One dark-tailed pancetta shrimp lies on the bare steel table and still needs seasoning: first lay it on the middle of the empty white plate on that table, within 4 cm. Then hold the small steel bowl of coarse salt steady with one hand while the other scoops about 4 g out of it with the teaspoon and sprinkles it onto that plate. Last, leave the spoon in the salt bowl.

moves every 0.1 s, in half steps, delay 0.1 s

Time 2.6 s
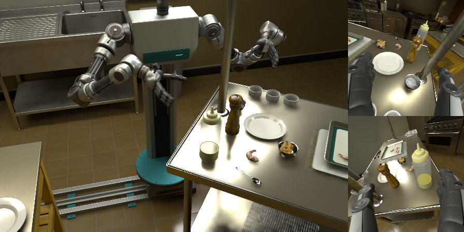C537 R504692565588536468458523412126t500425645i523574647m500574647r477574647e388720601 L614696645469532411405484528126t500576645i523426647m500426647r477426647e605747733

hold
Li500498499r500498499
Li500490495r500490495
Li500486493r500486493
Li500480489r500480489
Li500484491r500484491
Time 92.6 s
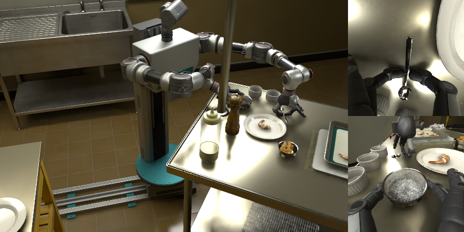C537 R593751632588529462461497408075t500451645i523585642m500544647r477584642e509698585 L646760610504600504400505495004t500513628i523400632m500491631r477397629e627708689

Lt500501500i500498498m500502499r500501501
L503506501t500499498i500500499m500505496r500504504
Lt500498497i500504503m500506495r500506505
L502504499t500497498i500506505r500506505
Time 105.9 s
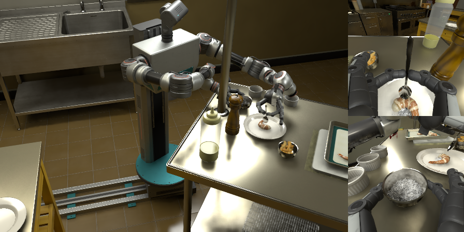C537 R593751632588529462461497408075t500451645i523585642m500544647r477584642e509698585 L609733575450534420415502553002t500512628i523423645m500493630r477423645e628741699

L498494505
L495488513504498498500
L487486533511492495500
L479490554517488490500
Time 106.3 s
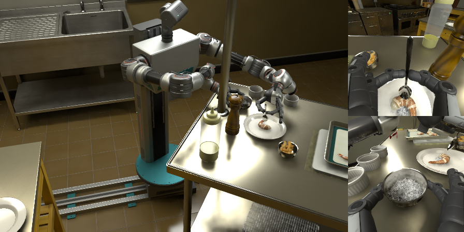C537 R593751632588529462461497408075t500451645i523585642m500544647r477584642e509698585 L609731577452536420414501552002t500512628i523423645m500493630r477423645e629740700

L473496574525484486500
L470502582529482486500
L468504583529482486500
L466504584530482488500
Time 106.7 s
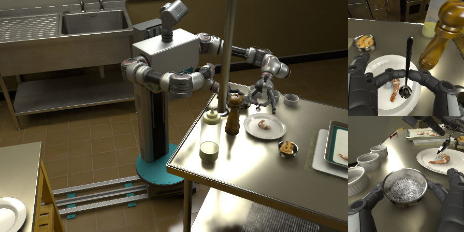C537 R593751632588529462461497408075t500451645i523585642m500544647r477584642e509698585 L602731595469556423408502539002t500512628i523423645m500493630r477423645e637726716

L468504583531482490500
L471506580529484491500
L476512566519486493500
L483518550505490497500
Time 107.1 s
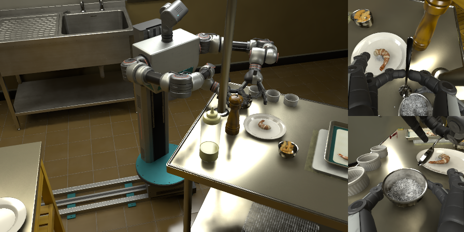C537 R593751632588529462461497408075t500451645i523585642m500544647r477584642e509698585 L596733611481570431404502528002t500512628i523423645m500493630r477423645e638718723

L494526534488496503500
L501532522475500507500
L504532518471500509500
L504530518473500508500
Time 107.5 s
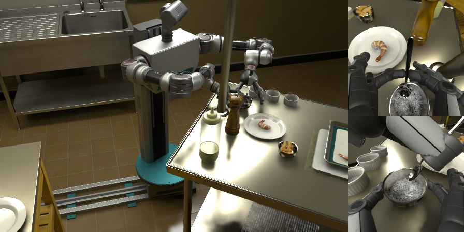C537 R593751632588529462461497408075t500451645i523585642m500544647r477584642e509698585 L595739618482559421403502524002t500512628i523423645m500493630r477423645e639724737

L503526516482500504500
L503522516
L503516516508502498500
L505512515520502495500
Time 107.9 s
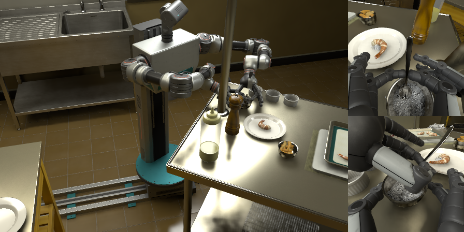C537 R593751632588529462461497408075t500451645i523585642m500544647r477584642e509698585 L596744621481554418403502524002t500512628i523423645m500493630r477423645e638727745

L504508509526500494500
L501506502526500494500
L499506498526500494500
L498506496523500493500
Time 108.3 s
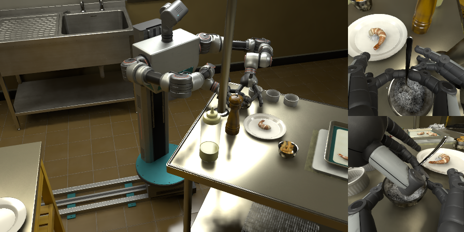C537 R593751632588529462461497408075t500451645i523585642m500544647r477584642e509698585 L596746623483569430403501525002t500512628i523423645m500493630r477423645e639723738

L498504496523500493500
L498502496523500493500
L498500496523500493500
L498502496522500494500
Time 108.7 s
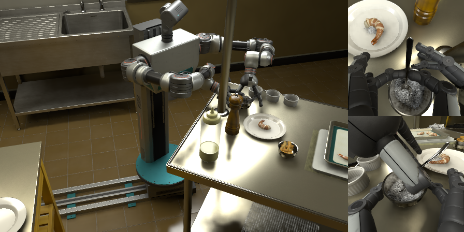C537 R593751632588529462461497408075t500451645i523585642m500544647r477584642e509698585 L596747622486581443403501525002t500512628i523423645m500493630r477423645e639719728

L500500496522500494500
L501498497524500495500
L499500498524500495500
L498500496523500493500
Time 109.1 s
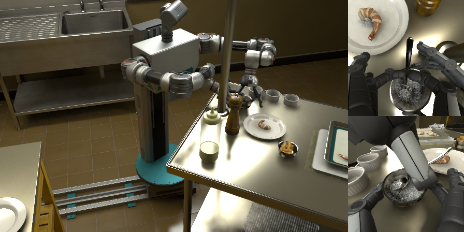C537 R593751632588529462461497408075t500451645i523585642m500544647r477584642e509698585 L596747622489589456403500525002t500512628i523423645m500493630r477423645e638716721

L498498496523500493500
L498498496522500494500
L497498495522500494500
L497496495523500493500
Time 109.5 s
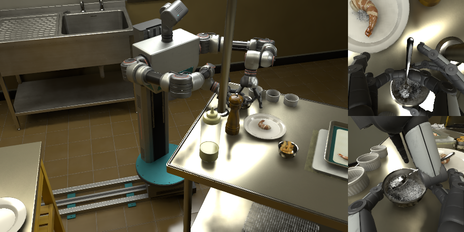C537 R593751632588529462461497408075t500451645i523585642m500544647r477584642e509698585 L596747621493596474403500525002t500512628i523423645m500493630r477423645e636711709

L497494495523500493500
L499494494522500494500
L499494494522500494500
L499490494522500494500
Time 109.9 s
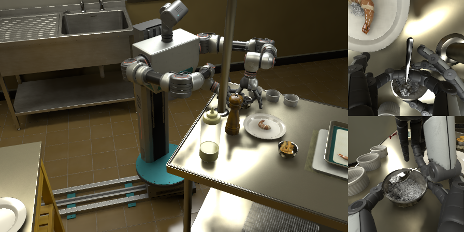C537 R593751632588529462461497408075t500451645i523585642m500544647r477584642e509698585 L596746621497599490403500525002t500512628i523423645m500493630r477423645e632707699

L497484495520500495500e481472465
L497480495515500495500e481466469
L497482495511500495500e484464481
L498484496505500497500e490474487
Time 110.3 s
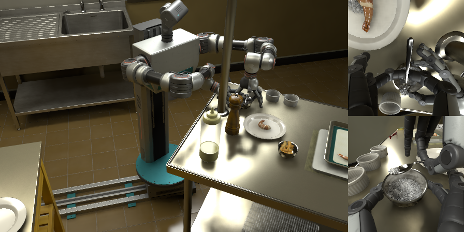C537 R593751632588529462461497408075t500451645i523585642m500544647r477584642e509698585 L596742620500600502403500525002t500512628i523423645m500493630r477423645e628700693

L501490497e496486495
hold
L500502500502500499500
hold
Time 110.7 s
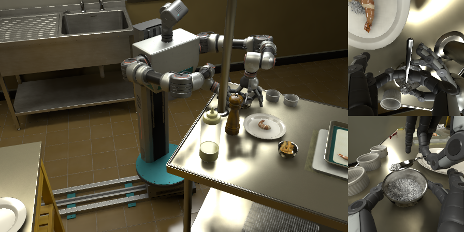C537 R593751632588529462461497408075t500451645i523585642m500544647r477584642e509698585 L596741619501600504403500525002t500512628i523423645m500493630r477423645e627698692

L500500500500500500500
hold
hold
hold
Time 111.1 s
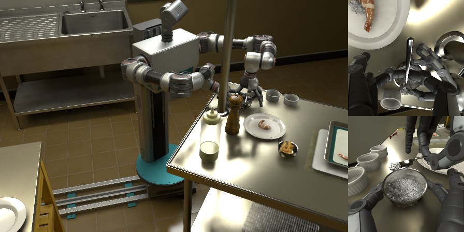C537 R593751632588529462461497408075t500451645i523585642m500544647r477584642e509698585 L596741619501600504403500525002t500512628i523423645m500493630r477423645e627698692

hold
hold
hold
hold
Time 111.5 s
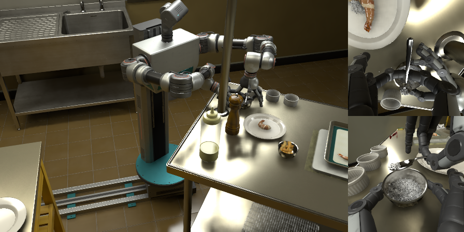C537 R593751632588529462461497408075t500451645i523585642m500544647r477584642e509698585 L596741619501600504403500525002t500512628i523423645m500493630r477423645e627699692

hold
hold
hold
hold
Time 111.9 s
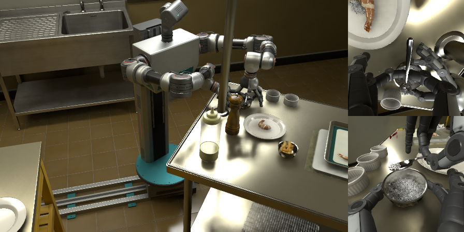C537 R593751632588529462461497408075t500451645i523585642m500544647r477584642e509698585 L596741619501600504403500525002t500512628i523423645m500493630r477423645e627699692

hold
hold
L499498498
L500496496
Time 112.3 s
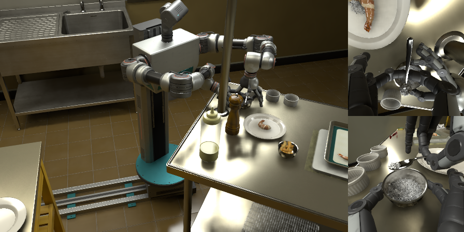C537 R593751632588529462461497408075t500451645i523585642m500544647r477584642e509698585 L596741619501600504403500525002t500512628i523423645m500493630r477423645e627698692

L505494487496502502500
L509494476495506503500
L513496461492508502500
L516496449488510503500
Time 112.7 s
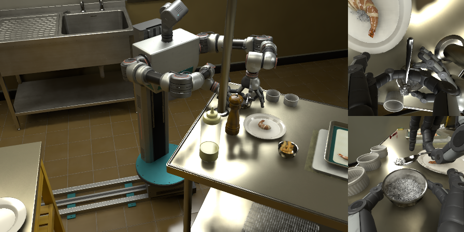C537 R593751632588529462461497408075t500451645i523585642m500544647r477584642e509698585 L597740614500600500404500528002t500512628i523423645m500493630r477423645e626698690

L521498435486514504500
L523500425485516505500
L525500422483516506500
L525498422481516507500
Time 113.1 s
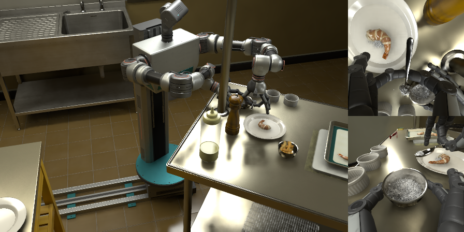C537 R593751632588529462461497408075t500451645i523585642m500544647r477584642e509698585 L602740598495599490408499539002t500512628i523423645m500493630r477423645e622700683

L525500422481516507500
L524500425483516506500
L521500433484514508500
L518498443482512508500
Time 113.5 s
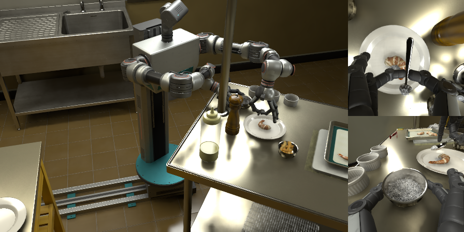C537 R593751632588529462461497408075t500451645i523585642m500544647r477584642e509698585 L607740582487597479413499550002t500512628i523423645m500493630r477423645e616703675

L514496460478508510500
L511494475476504511500
L508494489475502514500
L504494498475502514500
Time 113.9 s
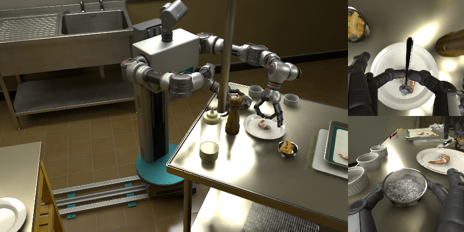C537 R593751632588529462461497408075t500451645i523585642m500544647r477584642e509698585 L609738576478591465416500554002t500512628i523423645m500493630r477423645e618707676

L504494503475500514500
L503492505478500515500
L503494505480500514500
L504496503481500511500
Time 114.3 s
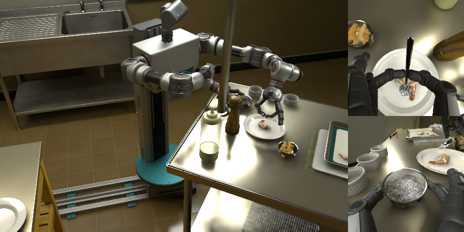C537 R593751632588529462461497408075t500451645i523585642m500544647r477584642e509698585 L610737576469581451416501554002t500512628i523423645m500493630r477423645e624714684

L502496504483500510500
L502496504485500509500
L502498504485500511500
L502498504485500511500
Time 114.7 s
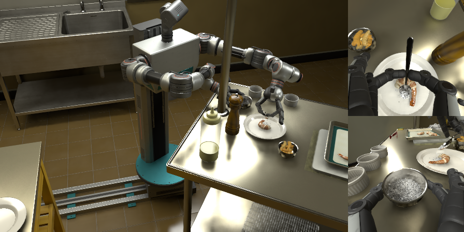C537 R593751632588529462461497408075t500451645i523585642m500544647r477584642e509698585 L610736577464572441416501554002t500512628i523423645m500493630r477423645e627720690

L502498504486500509500
L504496505486500509500
L502496504485500509500
L502498504485500509500
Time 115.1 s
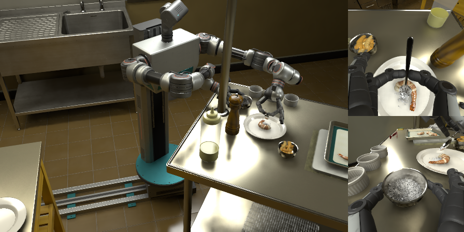C537 R593751632588529462461497408075t500451645i523585642m500544647r477584642e509698585 L610735577459563434415501553002t500512628i523423645m500493630r477423645e629726694

L504496503485500509500
L503498505485500509500
L503498505485500509500
L505496506483500510500
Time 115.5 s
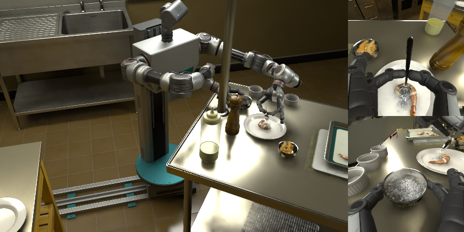C537 R593751632588529462461497408075t500451645i523585642m500544647r477584642e509698585 L611734578455552427415502553002t500512628i523423645m500493630r477423645e630732698

L505494506484500512500
L503496507484500512500
L503498505485500509500
L503498505486500509500
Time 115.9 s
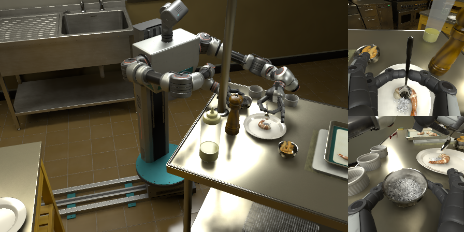C537 R593751632588529462461497408075t500451645i523585642m500544647r477584642e509698585 L612733579452539422415502553002t500512628i523423645m500493630r477423645e630739702

L502498504490500507500
L501498502493500503500
L500500500496500502500
L500500500
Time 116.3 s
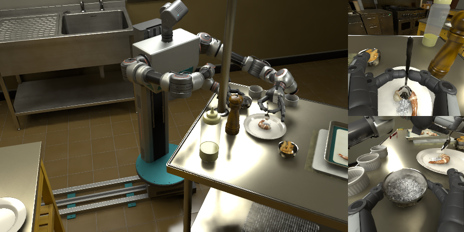C537 R593751632588529462461497408075t500451645i523585642m500544647r477584642e509698585 L612732580451533419415502553002t500512628i523423645m500493630r477423645e629743704

hold
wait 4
L498500501
hold
hold
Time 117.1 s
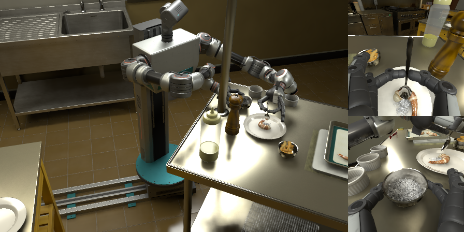C537 R593751632588529462461497408075t500451645i523585642m500544647r477584642e509698585 L612732580450533420415502553002t500512628i523423645m500493630r477423645e629743704

hold
L499494503
L495488509504498498500
L486486526511492495500
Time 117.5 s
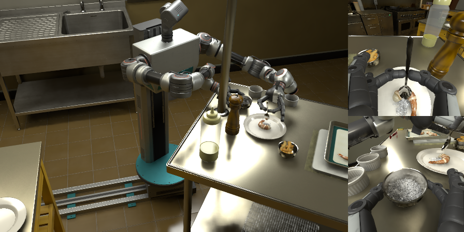C537 R593751632588529462461497408075t500451645i523585642m500544647r477584642e509698585 L612731581451534420415501552002t500512628i523423645m500493630r477423645e630742704

L478490543515486491500
L472496557521480488500e532444558
L468502564525478488500e530434559
L467504566526478490500e523434549
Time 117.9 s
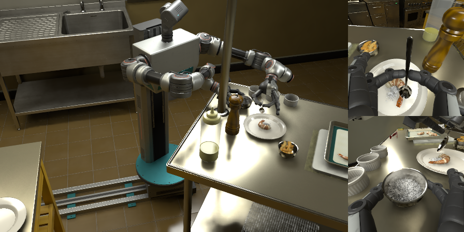C537 R593751632588529462461497408075t500451645i523585642m500544647r477584642e509698585 L606730592466549420408502540002t500512628i523423645m500493630r477423645e636731716

L466504564527478492500
L466504564530478493500
L468506564530478493500
L471508560526480494500
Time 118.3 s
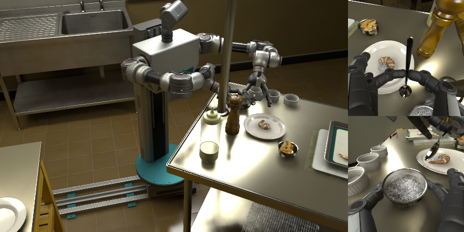C537 R593751632588529462461497408075t500451645i523585642m500544647r477584642e509698585 L599732606483566427403501524002t500512628i523423645m500493630r477423645e638719723

L473510555519482498500
L482516542503488501500
L491524528488494503500
L499530521476498505500
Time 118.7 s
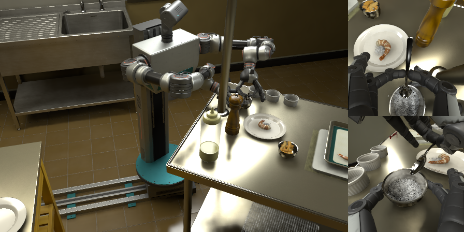C537 R593751632588529462461497408075t500451645i523585642m500544647r477584642e509699585 L595736616490568427401501514002t500512628i523423645m500493630r477423645e639717729

L501532517471500505500
L501530517473502504500
L501526517479502503500
L501522517492500502500
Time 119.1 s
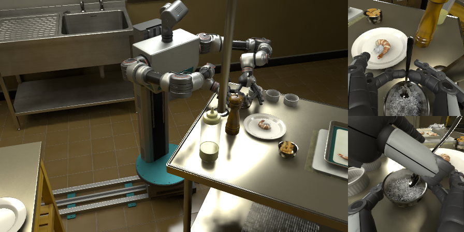C537 R593751632588529462461497408075t500451645i523585642m500544647r477584642e509698585 L595742619488552416401501514002t500512628i523423645m500493630r477423645e638725742

L501516517504500500500
L500512515517500499500
L500508515525500497500
L501508511527500496500
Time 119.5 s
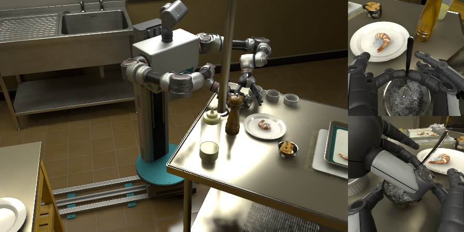C537 R593751632588529462461497408075t500451645i523585642m500544647r477584642e509698585 L596745623489560421401500514002t500512628i523423645m500493630r477423645e638723742

L502506504525500497500
L501504497525500497500
L498504496523500498500e501478460
L498504496522500496500
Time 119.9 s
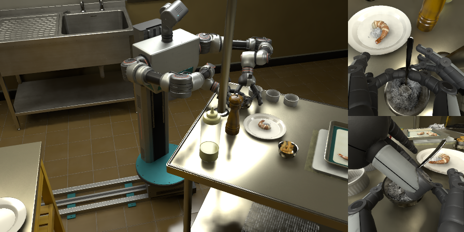C537 R593751632588529462461497408075t500451645i523585642m500544647r477584642e509699585 L596746623490573432401500514002t500512628i523423645m500493630r477423645e639721736

L498504496522500496500
L498502496523500498500
L501500497523500498500
L501500497522500496500
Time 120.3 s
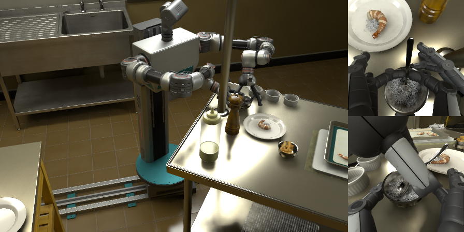C537 R593751632588529462461497408075t500451645i523585642m500544647r477584642e509698585 L596747623491583445401499514002t500512628i523423645m500493630r477423645e639717728

L499500498522500496500
L498498496522500496500
L500500496523500498500
L500498496523500498500
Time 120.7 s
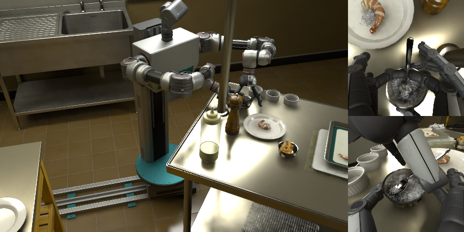C537 R593751632588529462461497408075t500451645i523585642m500544647r477584642e509698585 L596747623493592462401499514002t500512628i523423645m500493630r477423645e637712716

L498498496522500496500
L498496496524500495500
L500496496524500495500
L499496494522500496500
